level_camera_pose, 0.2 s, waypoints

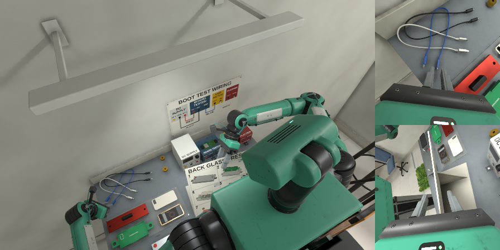R 107 860 491, -34 75 -57, -27 50 82, 51. L -453 1065 384, 19 87 46, 92 0 -38, 18. Base. Camera 1108, -4 77 64, 100 5 0
R527715373466575443473550582051 L387766346519587546592500462018 B500500500

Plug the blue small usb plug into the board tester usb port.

R527715373466575444474550583051 L387768347520586546592499461018 B501501500
